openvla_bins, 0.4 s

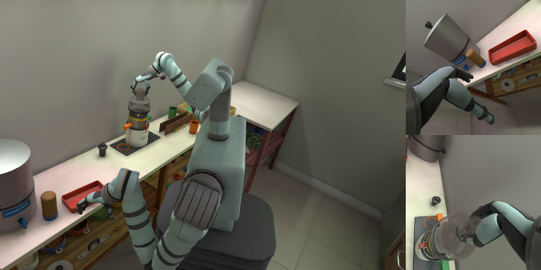R -306 -204 1402, -19 84 50, -97 -10 -20, 34, tips 14 16 104, 19 62 105, 3 63 105. L -349 258 939, -19 84 50, 97 24 -3, 81, tips 13 10 103, 18 -89 104, 3 -89 105. Base. Camera 883, 19 -84 -50

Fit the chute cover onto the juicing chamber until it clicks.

124 149 140 130 128 128 62 128 128 128 128 128 128 128 128 128 128 128 128 128 128 128 255 128 128 128 128 128 128 128 128 128 128 128 128
